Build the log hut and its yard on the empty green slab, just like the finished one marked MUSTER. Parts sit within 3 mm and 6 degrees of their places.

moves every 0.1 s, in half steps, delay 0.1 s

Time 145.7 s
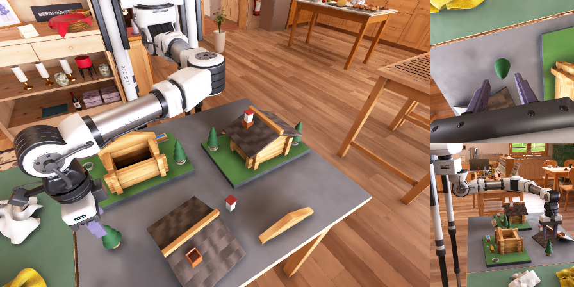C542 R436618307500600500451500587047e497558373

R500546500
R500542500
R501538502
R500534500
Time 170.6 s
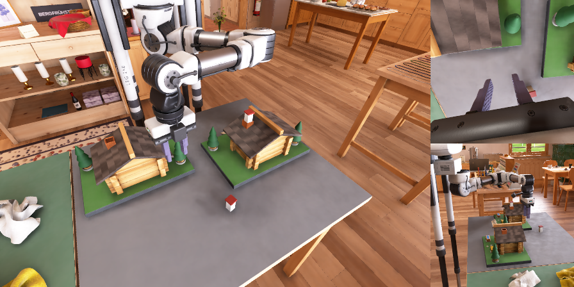C542 R478606349500600500580500560038e535554417

R589556463499492498500
R588556461498492501500
R584556463498494501500
R581554465499494498500
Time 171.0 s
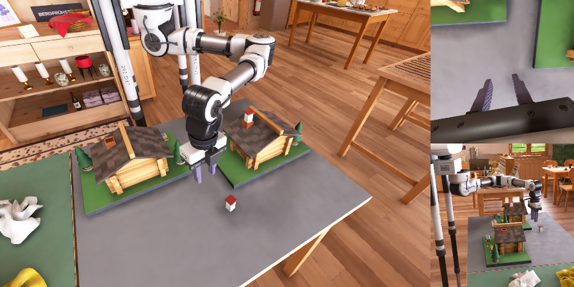C542 R498618341500600500577500564038e537560421

R573550468499494498500
R558540473499494498500
R543530482499496498500
R522514490
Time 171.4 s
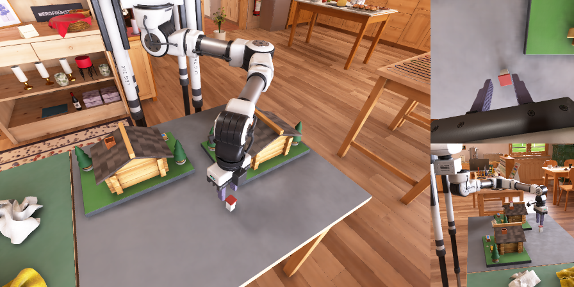C542 R513629334500600500574500568038e537565421

hold
hold
hold
R499518498
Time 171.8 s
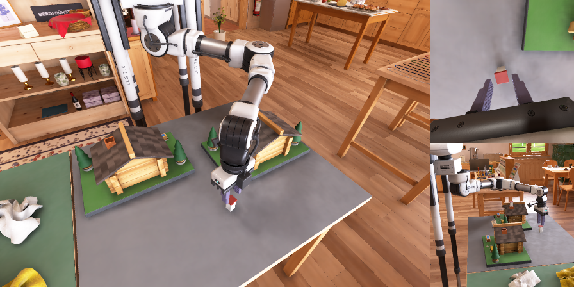C542 R514629334501600500574500568038e537565421

R498532496
R499534498
R502524499
R500514500
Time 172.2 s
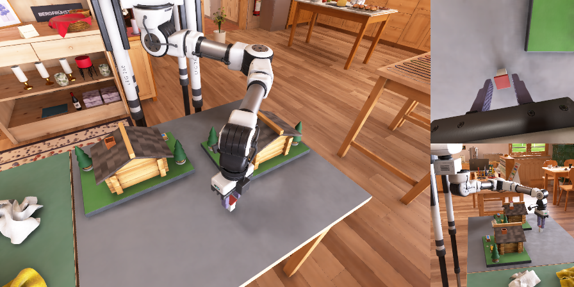C542 R514635333501600500574500568038e536568420

hold
hold
R500500500500500500462
hold
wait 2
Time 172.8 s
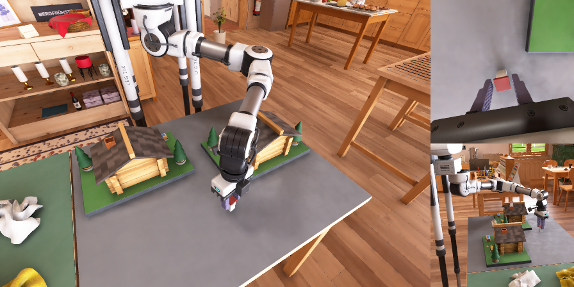C542 R514636333501600500574500568037e536569420

hold
hold
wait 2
R500470500
R496444502
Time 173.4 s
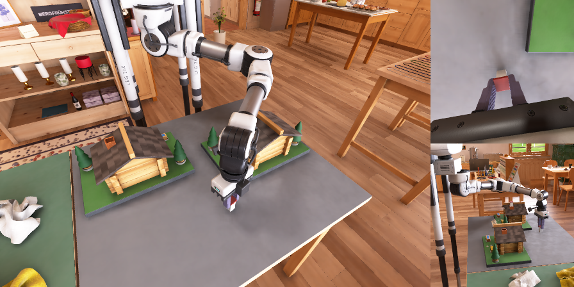C542 R514636333500600500574500568025e536569420

R479440507500502500500e503476501
R458450515500504500500e503486505
R440450523501504502500e503482505
R428446529501506502500
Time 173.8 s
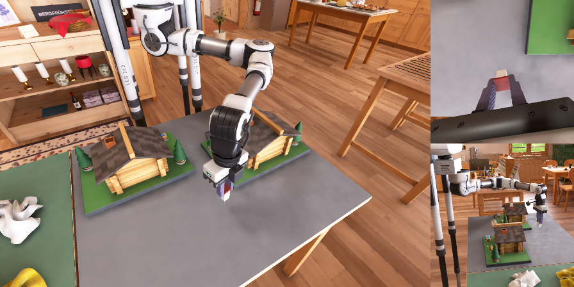C542 R508623336501600499575500566025e537564421

R419442531500506500500
R418442532500506500500
R417442530501506502500
R418442532503506501500
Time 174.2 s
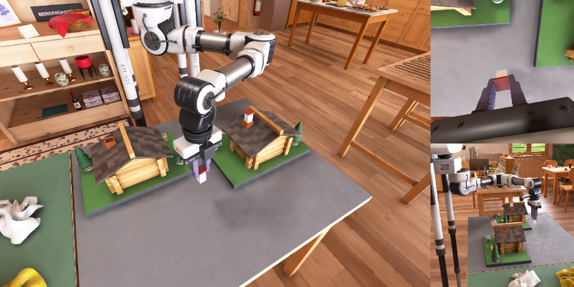C542 R490611342501600499578500563025e537558420

R418444532503506501500
R418444532501506502500
R417444530500506500500
R418446532500506500500
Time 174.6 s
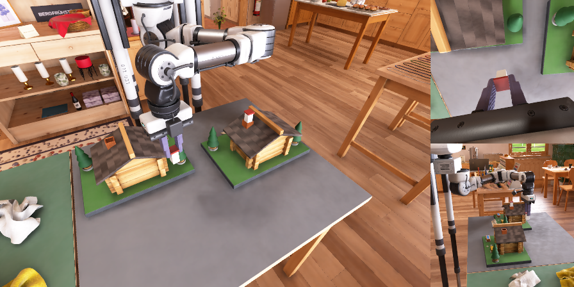C542 R472598349501600499580500559025e534551415

R416448533501506502500
R416452533501506502500
R410470533500508500500
R404490536500508500500
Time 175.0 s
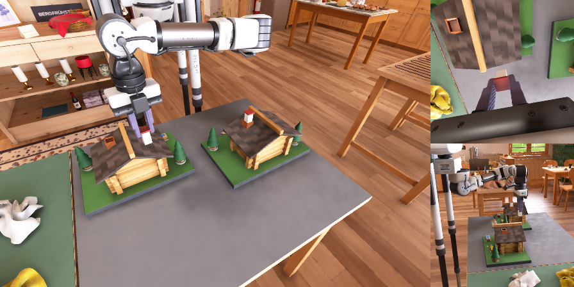C542 R454588356501600499583500555025e529543407

R403502538501508502500
R405508538501508502500
R414516533500506500500
R423526529500506500500
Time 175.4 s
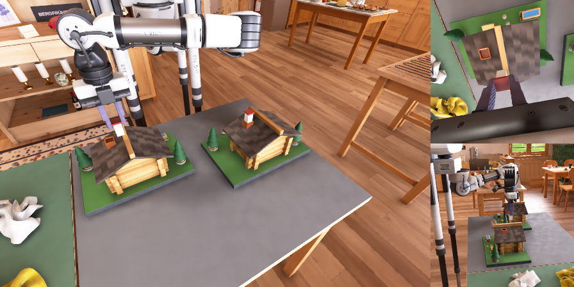C542 R433588364501600499586500550025e519539394

R442532523
R463530515501502502500
R484518508
hold
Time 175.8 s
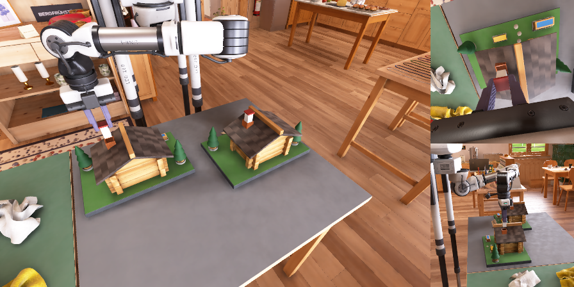C542 R422595368501600499588500548025e510540385

R500500500
hold
R500502500
R500510500
R500518500
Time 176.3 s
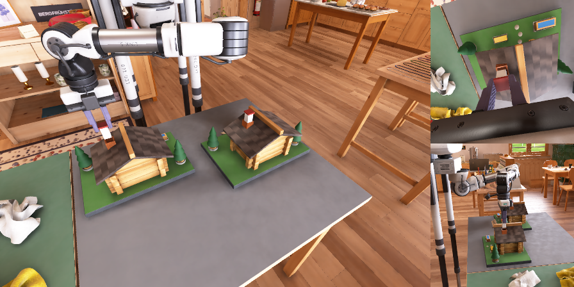C542 R422595368500600499588500548025e510540385

R500520500
R502520499
R502516499
R500512500500500500513
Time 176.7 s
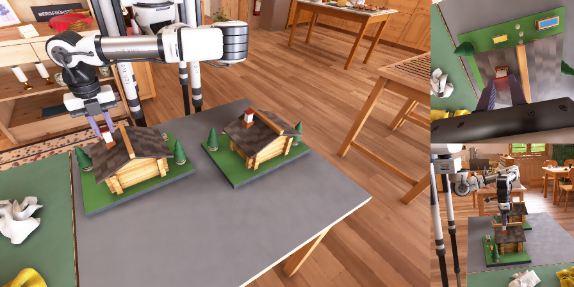C542 R422600368501600499588500548025e510542385

R500508500
hold
hold
hold
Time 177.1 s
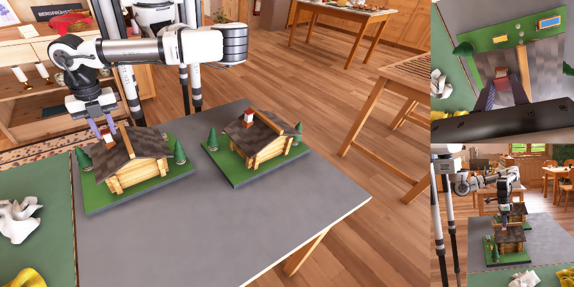C542 R422601368501600499588500548037e510543384

hold
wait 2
R500472500
R501446502
R504436514
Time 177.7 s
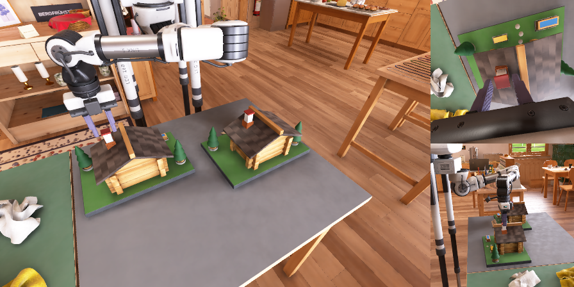C542 R422597368500600499588500548038e510542385

R509434524500500500540
R514428535502500499540
R514424540502500499540
R512436536500500500540
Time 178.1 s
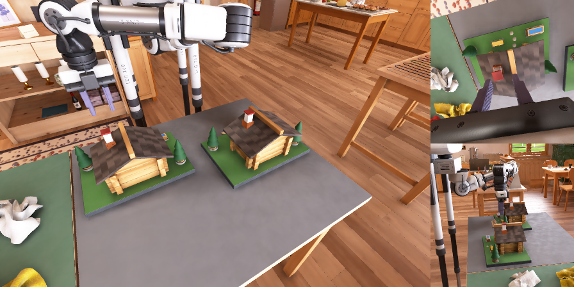C542 R424582374501600499588500548038e512535388

R509454529500500500540
R507476515502500499540
R502492504502500499540
R500500500500500500532
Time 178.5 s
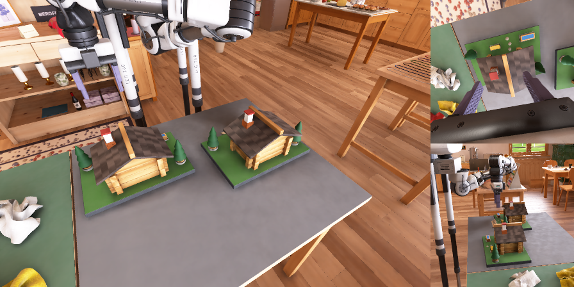C542 R426573379501600499588500548078e514530392

hold
hold
hold
hold
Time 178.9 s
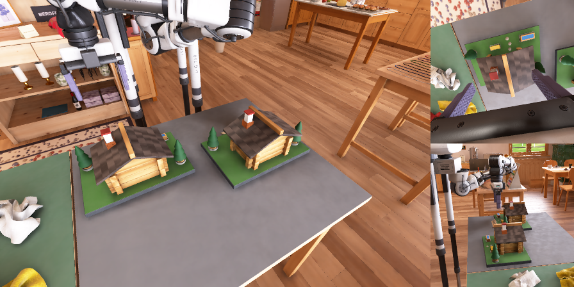C542 R426573379501600499588500548110e514530392

hold
hold
hold
hold
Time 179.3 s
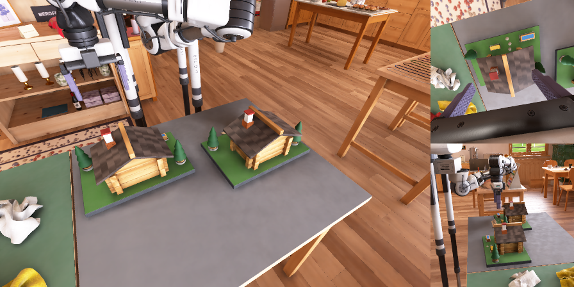C542 R426573379501600499588500548110e514530392

hold
hold
hold
hold
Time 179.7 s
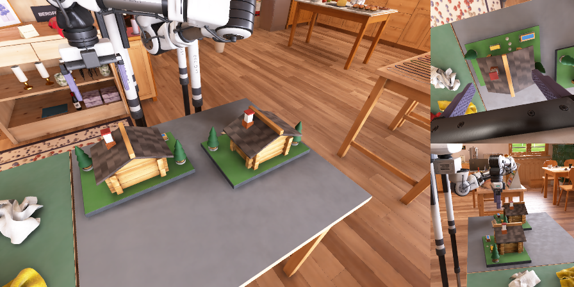C542 R426573379501600499588500548110e514530392

done
